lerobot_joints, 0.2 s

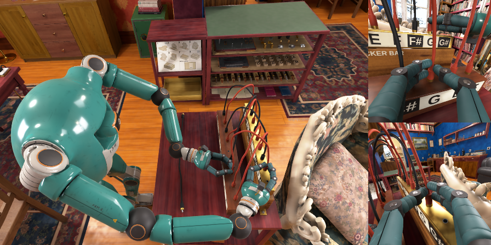R joints 68 35 -21 41 135 -53 2, 745 -148 176, 54 84 0, 84 -54 -6, 1, tips 0 -12 145, 12 3 147, -12 10 147. L joints 70 20 -73 83 144 56 11, 626 -101 89, 94 -35 -6, -34 -94 6, 4, tips 0 15 146, 12 -4 146, -12 -9 146. Torso joints 449. Base. Camera 500 -535 888, -6 65 -76, 100 2 -6
{"right_j1.pos": 68.1, "right_j2.pos": 34.6, "right_j3.pos": -21.5, "right_j4.pos": 40.7, "right_j5.pos": 135.0, "right_j6.pos": -52.7, "right_j7.pos": 1.7, "right_grip.pos": 1, "right_thumb_x.pos": 0.0, "right_thumb_y.pos": -12.0, "right_thumb_z.pos": 145.0, "right_index_x.pos": 11.5, "right_index_y.pos": 3.4, "right_index_z.pos": 146.6, "right_middle_x.pos": -11.5, "right_middle_y.pos": 9.6, "right_middle_z.pos": 146.7, "left_j1.pos": 69.6, "left_j2.pos": 20.1, "left_j3.pos": -73.2, "left_j4.pos": 83.0, "left_j5.pos": 144.2, "left_j6.pos": 56.3, "left_j7.pos": 11.3, "left_grip.pos": 3, "left_thumb_x.pos": 0.0, "left_thumb_y.pos": 14.7, "left_thumb_z.pos": 145.9, "left_index_x.pos": 11.5, "left_index_y.pos": -3.6, "left_index_z.pos": 146.4, "left_middle_x.pos": -11.5, "left_middle_y.pos": -9.1, "left_middle_z.pos": 146.3, "t1.pos": 448.6, "forward.pos": 0.0, "left.pos": 0.0, "turn_left.pos": 0.0}

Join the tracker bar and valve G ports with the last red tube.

{"right_j1.pos": 67.8, "right_j2.pos": 35.0, "right_j3.pos": -21.9, "right_j4.pos": 42.1, "right_j5.pos": 134.3, "right_j6.pos": -51.7, "right_j7.pos": 3.0, "right_grip.pos": 0, "right_thumb_x.pos": 0.0, "right_thumb_y.pos": 8.7, "right_thumb_z.pos": 134.1, "right_index_x.pos": 11.5, "right_index_y.pos": -13.2, "right_index_z.pos": 137.7, "right_middle_x.pos": -11.5, "right_middle_y.pos": -7.7, "right_middle_z.pos": 138.6, "left_j1.pos": 70.0, "left_j2.pos": 20.6, "left_j3.pos": -72.8, "left_j4.pos": 84.0, "left_j5.pos": 145.5, "left_j6.pos": 56.7, "left_j7.pos": 10.0, "left_grip.pos": 0, "left_thumb_x.pos": 0.0, "left_thumb_y.pos": 7.7, "left_thumb_z.pos": 143.1, "left_index_x.pos": 11.5, "left_index_y.pos": 0.3, "left_index_z.pos": 144.5, "left_middle_x.pos": -11.5, "left_middle_y.pos": -6.1, "left_middle_z.pos": 145.3, "t1.pos": 448.4, "forward.pos": 0.2, "left.pos": -0.2, "turn_left.pos": 0.0}
